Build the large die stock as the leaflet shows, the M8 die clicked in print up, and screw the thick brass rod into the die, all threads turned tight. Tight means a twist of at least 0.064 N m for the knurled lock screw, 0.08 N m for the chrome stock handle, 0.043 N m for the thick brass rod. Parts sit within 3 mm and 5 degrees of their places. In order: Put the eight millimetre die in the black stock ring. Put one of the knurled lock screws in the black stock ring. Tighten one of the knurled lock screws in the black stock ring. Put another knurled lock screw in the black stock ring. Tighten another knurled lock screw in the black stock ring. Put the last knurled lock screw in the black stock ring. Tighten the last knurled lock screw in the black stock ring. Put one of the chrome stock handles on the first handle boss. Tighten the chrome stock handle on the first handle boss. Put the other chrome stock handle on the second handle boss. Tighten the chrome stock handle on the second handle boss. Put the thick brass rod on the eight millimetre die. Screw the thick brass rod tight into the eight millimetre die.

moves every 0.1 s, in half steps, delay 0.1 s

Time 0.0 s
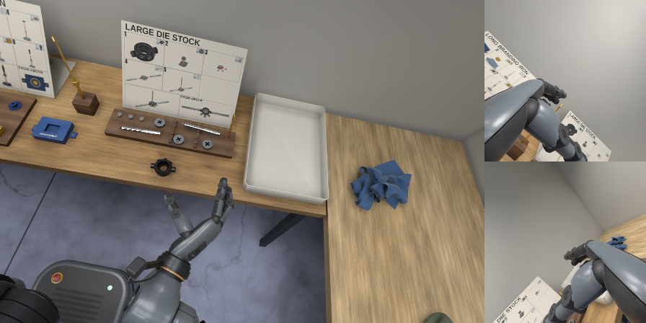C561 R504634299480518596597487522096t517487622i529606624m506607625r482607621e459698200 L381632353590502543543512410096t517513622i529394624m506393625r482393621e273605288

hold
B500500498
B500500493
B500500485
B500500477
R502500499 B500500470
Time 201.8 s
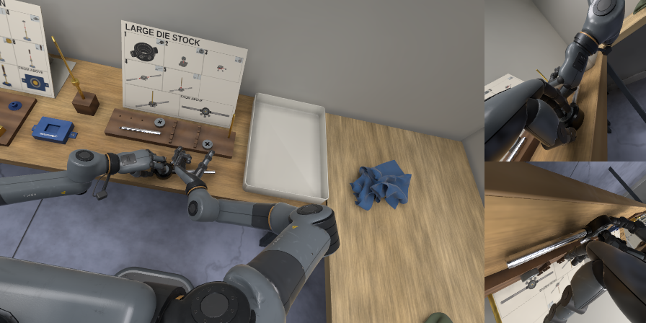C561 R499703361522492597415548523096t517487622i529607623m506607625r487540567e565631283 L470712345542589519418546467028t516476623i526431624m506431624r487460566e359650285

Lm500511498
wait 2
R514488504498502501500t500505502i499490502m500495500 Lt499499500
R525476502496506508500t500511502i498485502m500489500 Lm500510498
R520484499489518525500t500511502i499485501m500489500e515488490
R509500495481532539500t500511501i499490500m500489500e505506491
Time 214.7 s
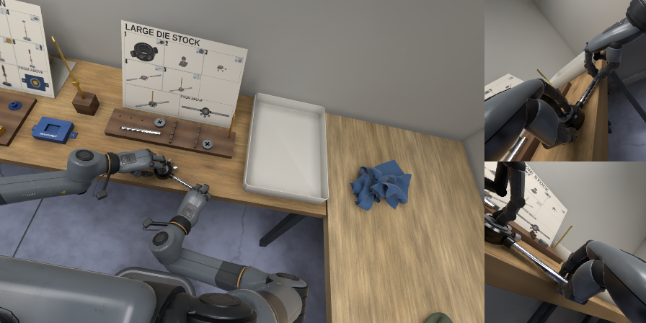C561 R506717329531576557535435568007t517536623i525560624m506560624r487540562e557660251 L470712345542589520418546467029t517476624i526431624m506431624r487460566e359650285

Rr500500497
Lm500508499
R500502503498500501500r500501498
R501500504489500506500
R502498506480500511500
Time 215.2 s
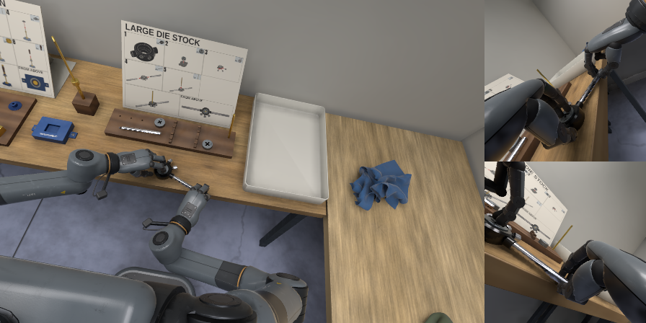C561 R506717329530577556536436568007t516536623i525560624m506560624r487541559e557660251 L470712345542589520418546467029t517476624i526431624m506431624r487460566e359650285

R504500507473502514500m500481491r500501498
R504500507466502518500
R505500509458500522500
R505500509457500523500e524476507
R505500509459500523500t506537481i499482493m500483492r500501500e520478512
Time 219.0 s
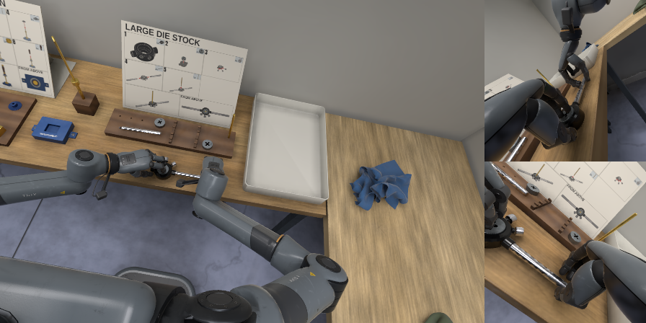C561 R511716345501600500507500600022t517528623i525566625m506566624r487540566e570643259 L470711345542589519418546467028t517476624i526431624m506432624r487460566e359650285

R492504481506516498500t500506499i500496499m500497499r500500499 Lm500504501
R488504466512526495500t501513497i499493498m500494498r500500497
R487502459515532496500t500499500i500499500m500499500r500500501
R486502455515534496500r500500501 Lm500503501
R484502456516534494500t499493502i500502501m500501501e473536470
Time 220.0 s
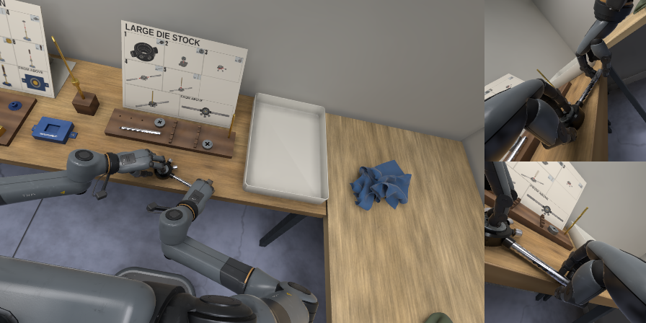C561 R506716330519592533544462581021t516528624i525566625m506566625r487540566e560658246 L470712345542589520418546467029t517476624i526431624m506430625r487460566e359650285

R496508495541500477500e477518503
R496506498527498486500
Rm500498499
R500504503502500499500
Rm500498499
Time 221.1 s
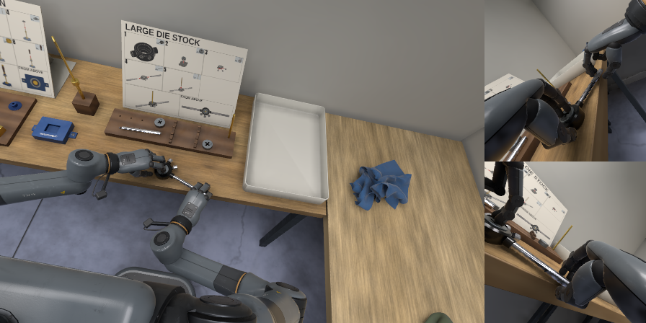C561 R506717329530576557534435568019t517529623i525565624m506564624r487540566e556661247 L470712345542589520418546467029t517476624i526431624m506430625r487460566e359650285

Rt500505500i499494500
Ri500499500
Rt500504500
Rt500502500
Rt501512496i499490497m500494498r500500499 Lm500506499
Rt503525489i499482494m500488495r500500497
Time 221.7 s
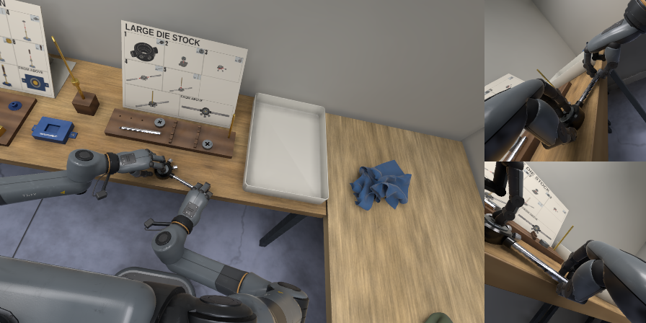C561 R506717330529577557534436569012t517535624i525563625m506565624r487540566e557661247 L470712345542589520418546467029t517476624i526431624m506430625r487460566e359650285

Rt505534482i498477491m500483492
Rm500485493r500500497 Lm500507500
Rt505533482i498478491r500500497
hold
Rr500500497
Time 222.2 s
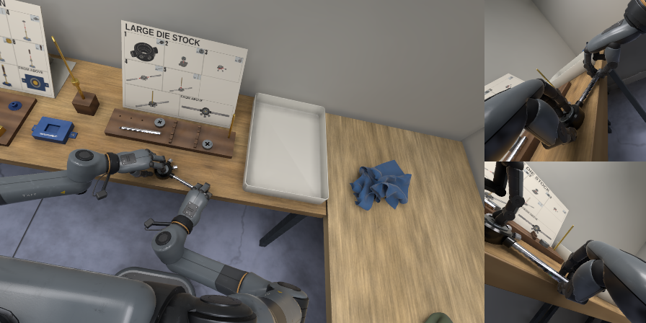C561 R506717330529577557534436569007t516538623i525561625m506562623r487540562e557661247 L470712345542589520418546467029t517476624i526431624m506430624r487460566e359650285

hold
Rt506533483r500500497
R501500504491500505500 Lm500507500
R502498506479500509500
R504498507472500513500r500501499
R504500507469500515500 Lm500508500
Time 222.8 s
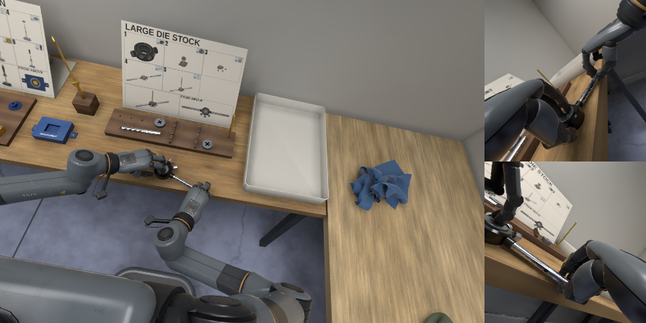C561 R506717330525583549537444574007t516537623i525561625m506561623r487540558e558660246 L470712345542589520418546467029t517476624i526431624m506430625r487460566e359650285

R505500509463500518500e519482505
R505500509458500522500t506535482m500488495r500501499e519480510
R505500509457500523500
R505502509455500521500
R505504509460500520500
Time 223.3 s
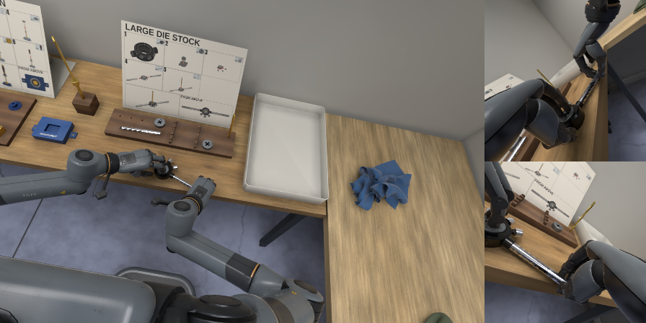C561 R507716331508598516544482588007t516535623i525559624m506559622r487542557e562656248 L470711345542589520418546467029t517476624i526431624m506431625r487460566e359650285

R504504507466500518500
R502502506470500514500t506536481i498481492m500491497r500501500 Lm500508499
R501502504476500512500t506537480m500491498
R501504504485500507500
hold
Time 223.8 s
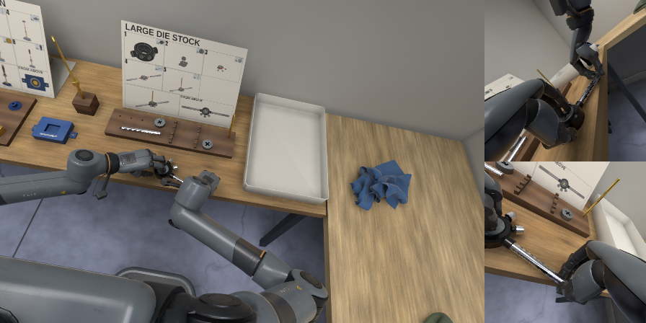C561 R507716331495599489545512589007t516535624i525559624m506559621r486543557e564654252 L470711345542589520418546467029t517476624i526431624m506431625r487460566e359650285

R501504502
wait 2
Rt503520492i499490496m500495498
Rt500499500i500499500m500499499
Ri500501500m500501500
Rt500499500i500502500
Rt500499500i500503500m500502500
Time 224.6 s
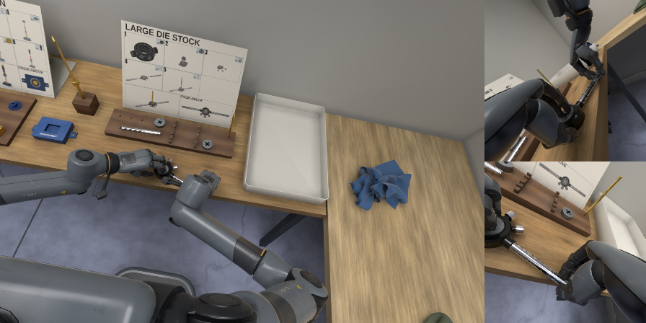C561 R507716331495599488545514588011t516532624i525560624m506560622r486543557e564654252 L470711345542589520418546467029t517476624i526431624m506431625r487460566e359650285

Rt500498500i500503500m500503500 Lm500508499
Rt500493500i501507501m500508501r500499504
R500502503t500494500i501508501m500508502r500498506
Rt501496500i501509501m500505502r500498507
Rt501500500i501508501m500500501r500499505
R502504509497496503500i501507501m500498501r500500504
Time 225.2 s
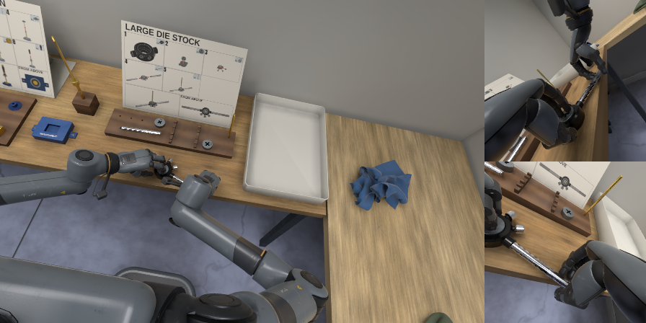C561 R507716331494599487545514588024t516526624i525565624m506569624r487541562e564654252 L470712345542589520418546467029t517476624i526431624m506431625r487460566e359650285

R506504516493490504500i501506501m500498500r500500503e508488516 Lm500508498
R507504528497484503500e512484518
R511504538507474499500i501506501
R512504542515468496500 Lm500508499
R511504545516466494500t500502499 Li500501500
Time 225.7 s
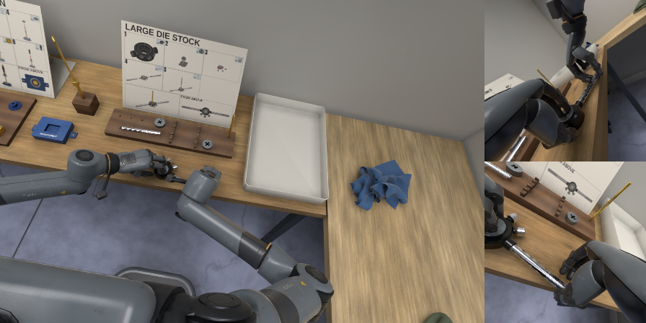C561 R508716335495599487532514594025t517525624i525567624m506567624r487540567e566651255 L470712345542589520418546467029t517476624i526430624m506431624r487460566e359650285

R512504542515468496500
R511502538513472497500t500503499
R509502529512482498500t500504499i500501501 Lm500506500
R504502517506492501500i500498500 Lm500505501
Ri500495499
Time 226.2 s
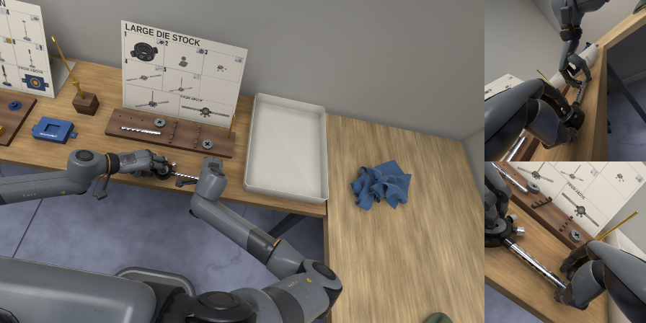C561 R511717345501600499507501600028t517525624i526572625m506567624r487540567e569647256 L470712345542589519418546467028t517476624i526431624m506432623r487460566e359650285

Rt500504499i500495499
Rt500504500 Lm500504501
Lm500504501
Lm500504502
hold
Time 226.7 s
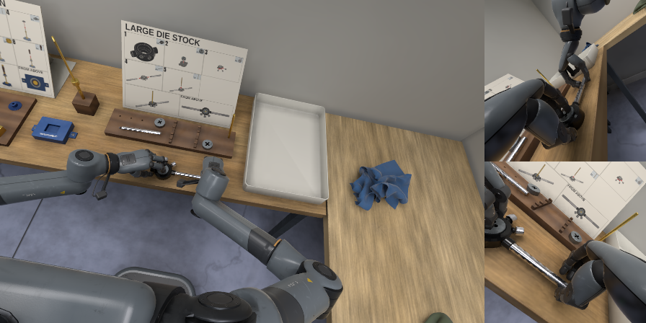C561 R511717345500600500506500600023t517528624i525567624m506567624r487540567e569647256 L470712345542589519418546467028t517476624i526431624m506432624r487460566e359650285

R505488503 L496516501m500503502
R513472503500498500500t500500499i500501500m500501500 L498504501t500499500
R503470500502486499500t500493500i501507500m500507500 L501488502
R478476495503468500500t500486500i501512500m500512500e518470506 L503470503
R454484491504454502500t500482500i502516500m500516500e514472514 L499456506497496503500m500499499
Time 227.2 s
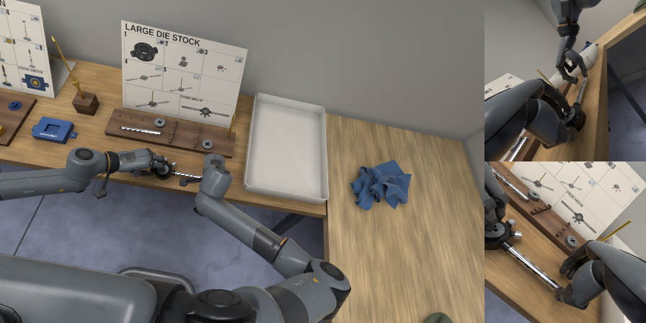C561 R511711346501600501498499600029t517525623i526570624m506570624r487540567e572644256 L470709345540590518417544466026t517475624i526431624m506435626r487460566e358648287

R440488490507446502500t500486500m500512500e508476519 L495454512495488504500m500497499
R433490491507440502500 L487466534489472506500
R436492491507440502500m500503500 L477484557482454510500
R437492492505440503500 L472492570480444514500m500499500e518430566
R437492492505440503500 L470494574479440515500
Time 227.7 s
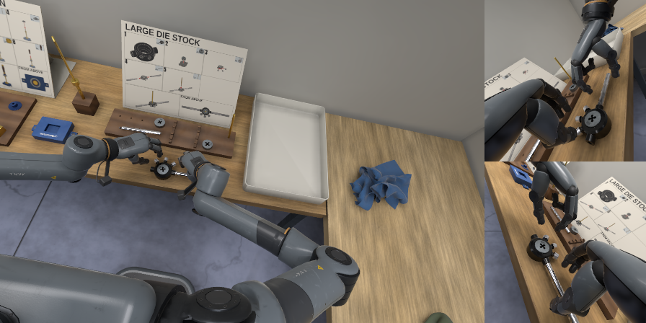C561 R494708343497600506447493585059t517509623i527584624m506585624r487540567e574637262 L466701354530594517427534441027t517475624i526431624m506432625r487460566e356633298

R445496493504452502500 L467494574479440515500
R459504495504468502500 L468494571480442517500
R472514497501482502500 L469492572480440517500
R480522498500492500500 L472494573480440514500
R487524500 L477500563483448514500e549490535
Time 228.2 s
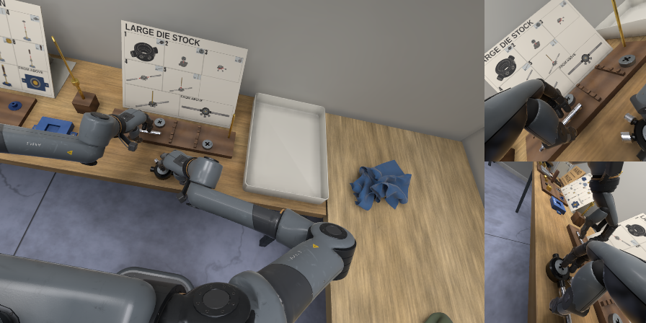C561 R482709342494599508422490562059t517509623i527584624m506585624r487540567e572631272 L456700374508599508469510406027t517475624i526431624m506432625r487460566e365621312

R494520499 L481508549486460511500e547494529
R497516500 L489520530492476506500
R499520498 L496532511497490503500
R502522499i500502501 L498530501
Ri500503501 L500514503
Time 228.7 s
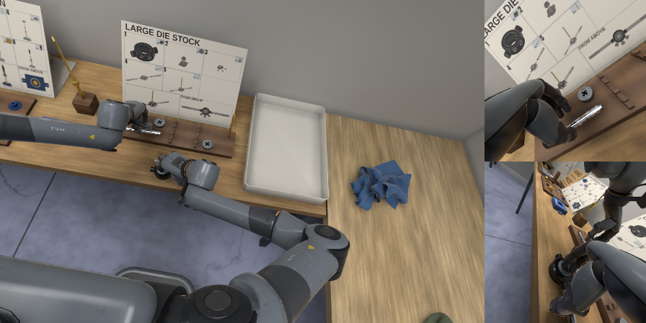C561 R481712342492599510422488562058t517509623i527583624m506584624r487540567e570634273 L452705382500600499494499400027t517475624i526431624m506432625r487460566e375622318

Rm500502501
Ri500504501
Ri500505501m500502501
hold
Ri501506500
hold
L498504504
Ri501507500 L498504507
L498504507
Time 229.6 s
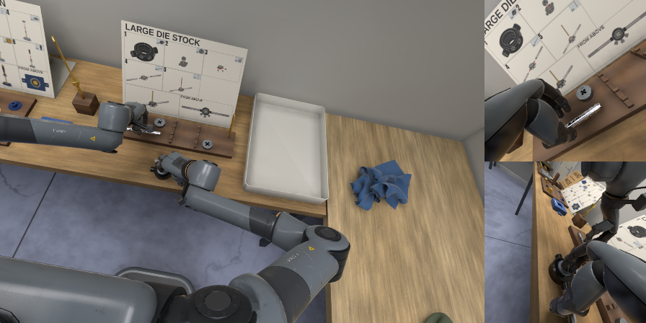C561 R481712342491599510422487561059t517509623i527583624m506585625r487540567e570635272 L452706383500600500494500400027t517475624i526431624m506432625r487460566e375623318

hold
Ri501508500
hold
L498506504
R500524500 L498516504
R500526500i501509501m500502501 L498526504
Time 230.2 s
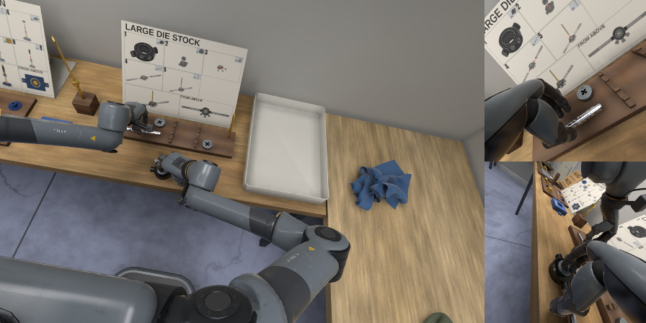C561 R481712342492599510422487561059t517509623i527584624m506585624r487540567e570635272 L452707383500600500494500400027t517475624i526431624m506432625r487460566e375623318

L498530501
L497528503
L497520505
Ri501510499
Rm500501500
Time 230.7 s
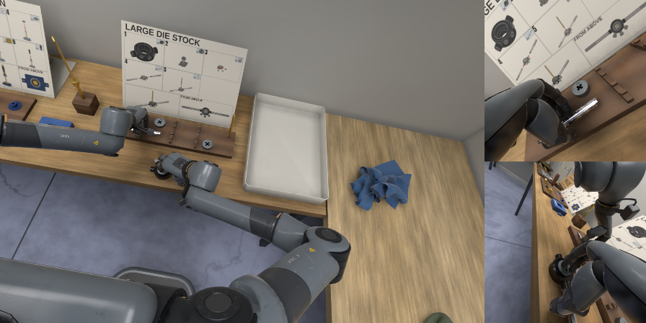C561 R481712342491599511422486561060t517509623i527584625m506586625r487540567e570635272 L452711383500600500493500400028t517476624i526431624m506432625r487460566e377626317

Lt500497500i500502500m500503500
Lt500495500i500504500m500506500
hold
Ri500497500 Lt500494500i500504500m500506500
Ri499493500 Lt500493499i500504500m500506499
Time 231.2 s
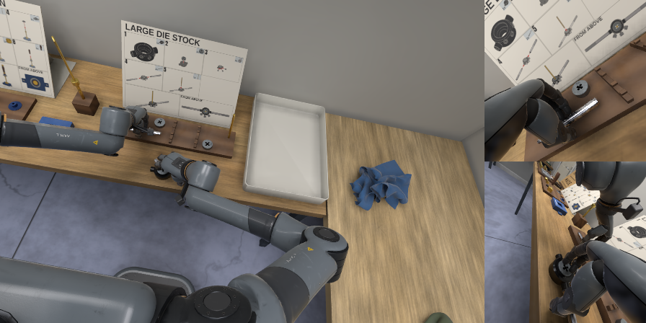C561 R481712342492599511422487561063t517509623i528593624m506584623r487540567e569635272 L452711383501600499493500400023t517475624i525435624m506437625r487460566e377626317

Ri499492500m500503503 Li500504500m500506499
Ri499492500 Lt500492499i500504500m500500499
Ri499492500 Li500504500m500498500
Ri499492500m500505503 Lt500499500i500504500
Ri499492500m500505503 Li500505500
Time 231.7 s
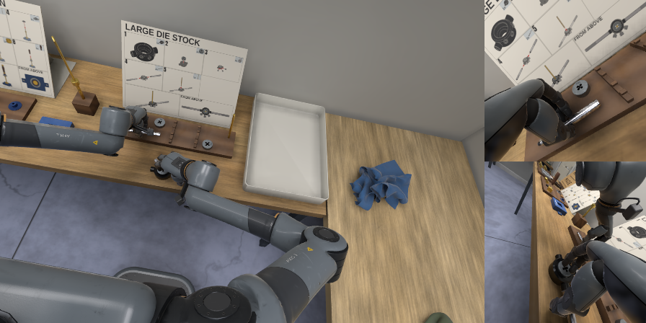C561 R481712342492599511422487561061t517509623i527588624m506583623r487540567e569635272 L452711383501600499493500400014t516471624i525441625m506440624r487460566e377626317

Li500505500
Ri499493500m500506503 Li500505500
Ri499493500 Lt502484496i500505498m500505498r500500499
Ri499493501m500507503 Lt503470489i499512494m500512494r500500497
Lt505460482i499517491m500517492
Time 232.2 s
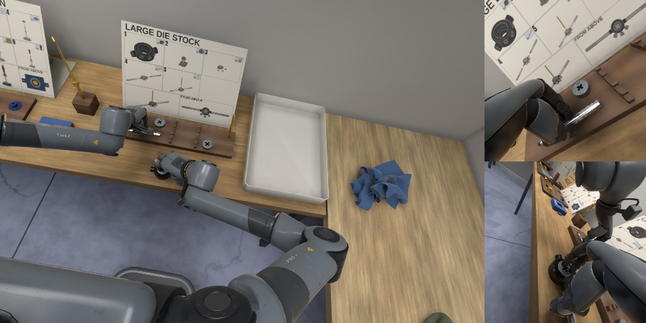C561 R481712342492599511422487561059t517509623i527585624m506583624r487540567e569635272 L452711383500600500493500400010t516470624i524445625m506442623r487460566e377626317

Rm500508503 Lt505464483i499519491m500514493r500500497
Li498520491r500500497
Lm500514493
Rm500509503 Lr500500497
L498506504
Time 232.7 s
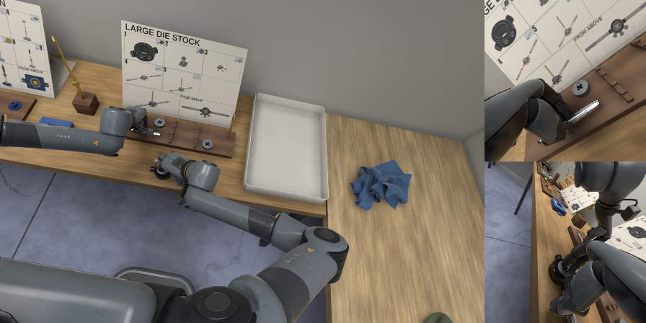C561 R481712342492599511422486561059t517509623i527585625m506583625r487540567e569635272 L452711383500600500493500400007t516467623i524444625m506444623r487460561e377626317

L498488504r500499497
Rm500510502 L498470504500502500500e488476505
L500462500500508500500
Ri500495499m500511502 L496468493500518500500t507466484i498520490r500499498
Rm500512502 L493484482499538498500
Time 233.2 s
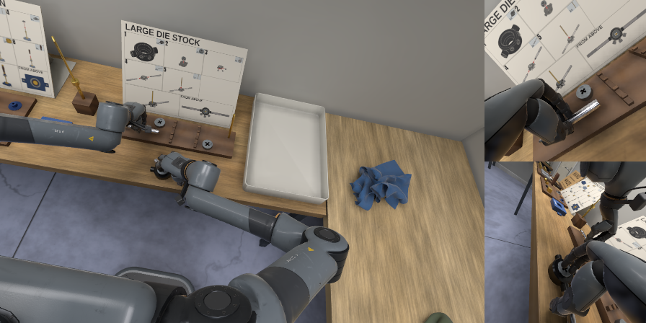C561 R481712342491599511422486561058t517509623i527584625m506583625r487540567e570635272 L452705382500600500489500401006t515467623i524444625m506444623r487459558e374622318

Ri500495499 L490500472499556498500
Ri500497500 L488506466500564500500e464468488
Rm500512502 L488506466500564500500e474462493
Ri500498500 L489506468497564500500e483458498
Ri500498500 L490508466497566500500e495448507
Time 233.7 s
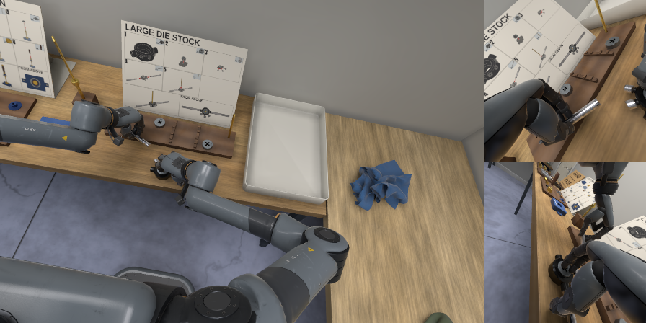C561 R481712342492599511422487561058t517509623i527583624m506584625r487540567e570635272 L449705373500600501439501420006t516467623i524444625m506444623r486458556e365614314

Ri500499500m500512501 L490508466499566498500e511432517
Rm500513501 L492506468499566498500
R502526499 L491506474499564498500
R502526499493500495500 L491504479500564500500
Ri500500501m500503500 L489502480498564501500
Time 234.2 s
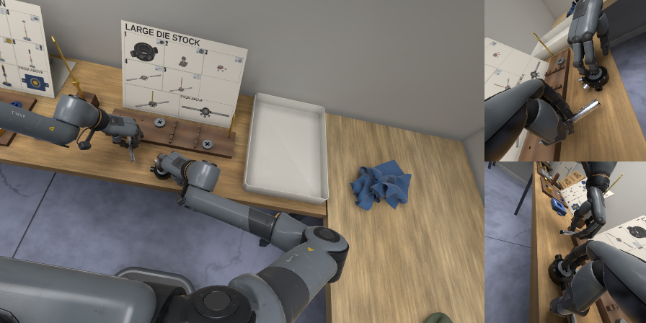C561 R481712342491599511422486561063t517509623i527582624m506595626r487540567e570635272 L446706363501600501404501471006t516467623i524444625m506444623r487458556e371596320

Ri500502501m500493499 L489502480498564501500e566474523
Rm500490499 L490504482498566501500e536502512
Ri500502501m500490499 L488508482498566501500e525522511
Ri500503501 L487508485498566501500e520528509
Ri500503502 L490508488498566501500e519530508
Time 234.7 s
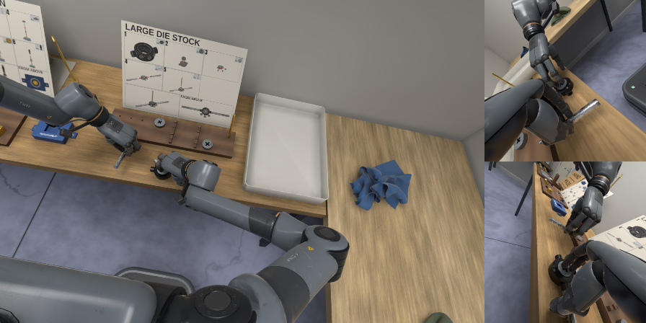C561 R481712343491599510422486561059t517509623i527582624m506587625r487540567e570635272 L443707357501600501405501532006t516467623i524444625m506444623r486458556e385591325

Ri500504501 L492506491498566501500e519536508
Ri500505501 L491506492498564501500e516540507
L491508495500564503500e517544504
Ri500505501 L492508496500566503500e522544505
Ri501506501 L492508496498564501500e527538504
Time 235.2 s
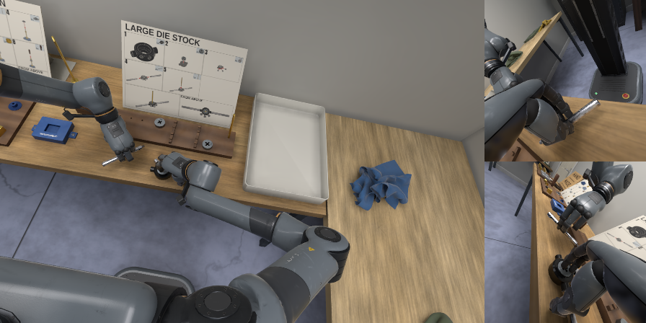C561 R481712342490599511422486561059t517509623i527583625m506585624r487540567e570635272 L441708354501600501442500582006t516467623i524444625m506444623r486458556e389601327

L492506496498564501500e524534501
L493506495500566503500
Ri501507500 L493508495500564503500e537514504
L496510498498556501500e530516501
L500516500500544500500
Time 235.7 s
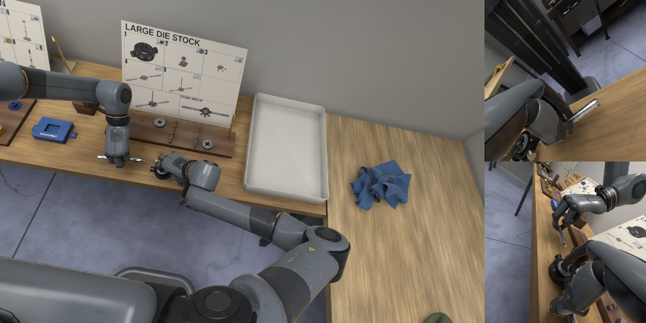C561 R481712342490599510422486561059t517509623i527583625m506585624r487540567e570635272 L439710352500600500499500600006t516467623i524444625m506444623r486458556e396608328

Ri501508500 L508526501500526500500
L516530500500510500500
L520522499
Ri501508499 L521510501500500500500
L513504503
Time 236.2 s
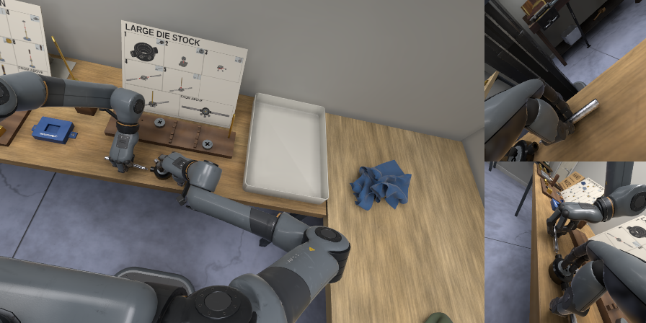C561 R481712342490599510422486561059t517509623i527584625m506585624r487540567e570635272 L443715351500600500516500599006t516467623i524444625m506444623r486458556e403613327

Ri501508499
Ri501508500
Rm500500501
hold
Ri501509500
hold
Ri501509501 L498502501499496496500
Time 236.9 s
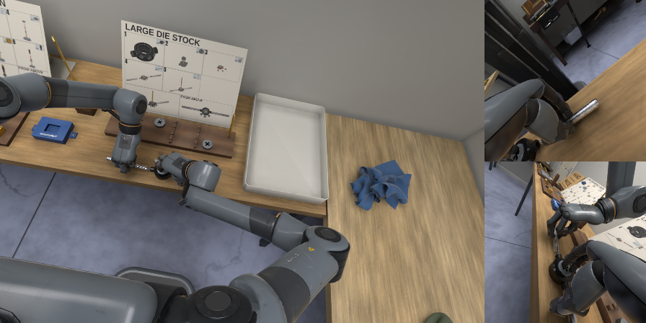C561 R481712342491599511422486561059t517509623i527584624m506585624r487540567e570635272 L444715351500600500516500599006t516467623i524444625m506444623r486458556e404614327

Rm500500502 L497502500498492494500
L494502499496490493500
Ri501510500 L496500501498492491500
L497500503498496494500
Ri500496500 L500500503499498498500t507466484i498521490m500514492r500499500
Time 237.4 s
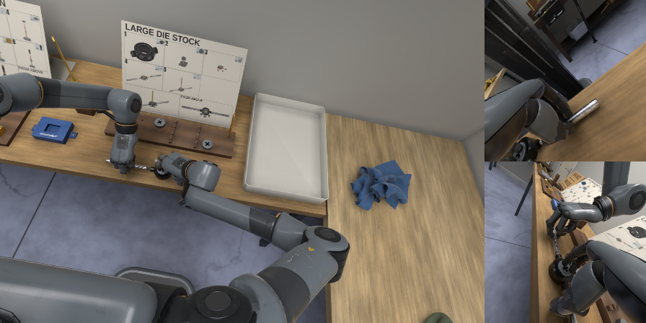C561 R481712343491599511422486561062t517509623i528592625m506584624r487540567e570635272 L444715350506600499510500600006t516467623i524444625m506444623r486458556e400614327

Ri499492500m500503503 L501500502
Rm500504503
Ri500495500m500504503
Ri500495500m500505503
Ri499495500 L500502503
